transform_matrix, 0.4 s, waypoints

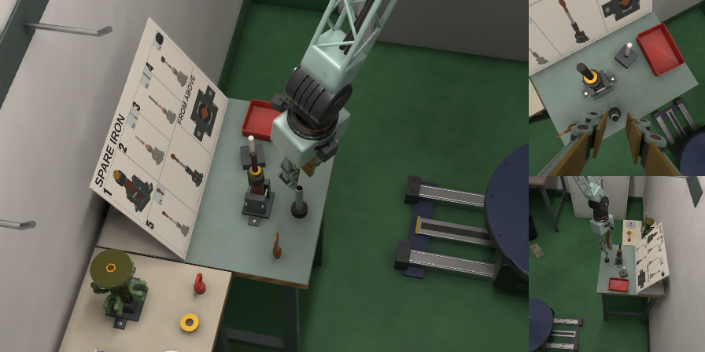R 688 387 161, 12 -10 -99, -60 -80 1, 34. Camera 502 1275 1675, 14 -49 -86, -98 -21 -4
matrix: 0.789 -0.603 0.123 0.688 -0.594 -0.798 -0.102 0.387 0.159 0.007 -0.987 0.161; gripper: 0.034

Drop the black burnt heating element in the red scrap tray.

matrix: 0.605 -0.668 0.434 0.704 -0.531 -0.744 -0.406 0.397 0.594 0.015 -0.805 0.224
